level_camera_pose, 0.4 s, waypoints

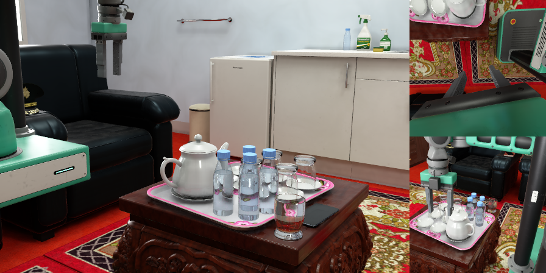R -284 100 1334, -5 100 5, -41 3 -91, 62. Camera 455, 0 22 98, 100 0 0
R429525583495600505459503409062

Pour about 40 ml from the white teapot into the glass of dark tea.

R444541573495599513483512402042
